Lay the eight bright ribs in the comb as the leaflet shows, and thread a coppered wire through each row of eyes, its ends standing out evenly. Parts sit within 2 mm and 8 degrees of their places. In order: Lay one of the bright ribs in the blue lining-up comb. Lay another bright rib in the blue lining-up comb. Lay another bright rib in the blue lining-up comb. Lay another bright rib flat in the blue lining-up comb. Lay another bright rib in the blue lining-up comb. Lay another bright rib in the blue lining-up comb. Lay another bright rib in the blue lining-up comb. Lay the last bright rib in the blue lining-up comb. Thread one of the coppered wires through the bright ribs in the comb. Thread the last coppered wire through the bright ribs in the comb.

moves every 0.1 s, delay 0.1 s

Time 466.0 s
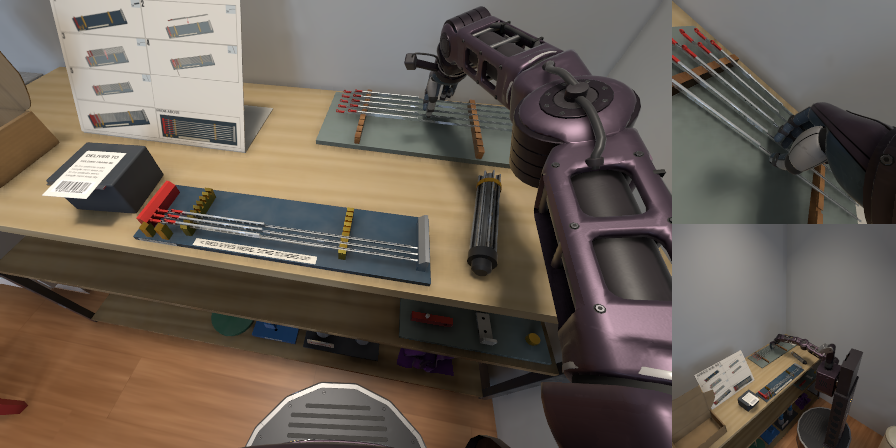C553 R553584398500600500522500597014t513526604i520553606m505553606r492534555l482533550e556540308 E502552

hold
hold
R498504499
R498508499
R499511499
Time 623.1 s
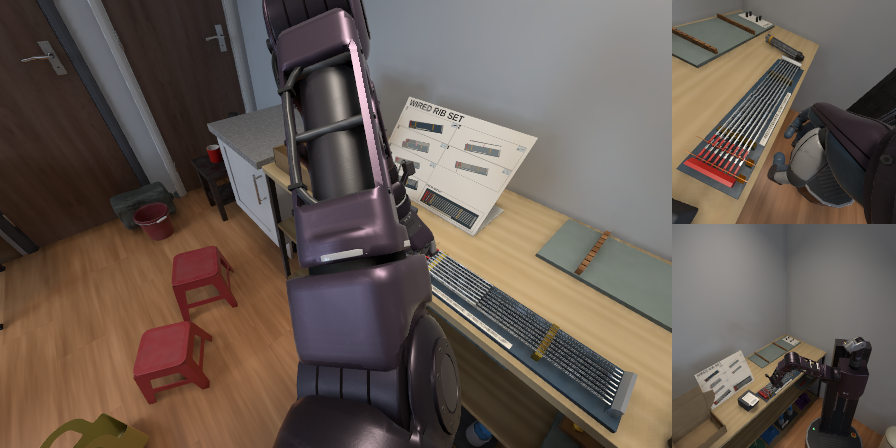C543 R543609353519591536563517424013t514522590i514558592m506536563r492533556l482533550e495509329 E428542

hold
R499500499
hold
hold
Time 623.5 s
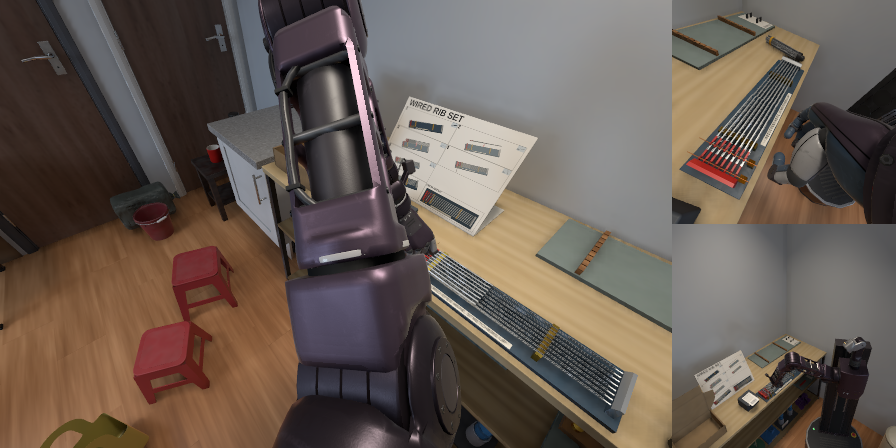C543 R543609353519591536563517424013t514522590i514558592m506536563r492533556l482533550e494509329 E428542

hold
hold
hold
hold
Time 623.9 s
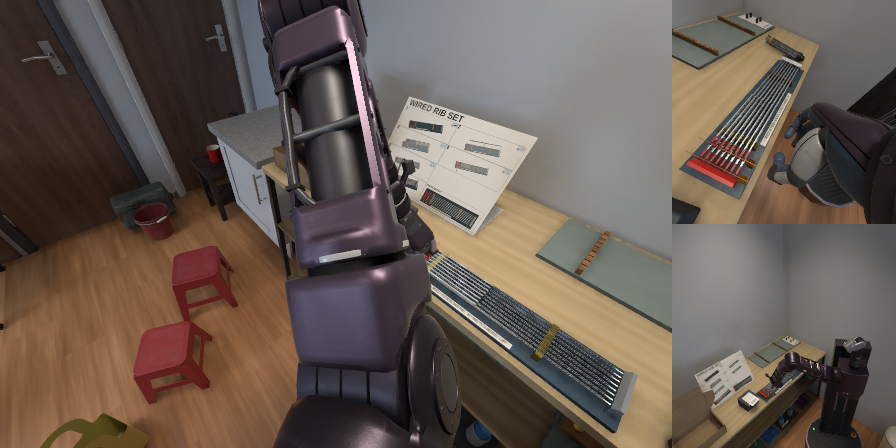C543 R543609353519591536563517424013t514522590i514558592m506536563r492533556l482533550e494509329 E428542

done
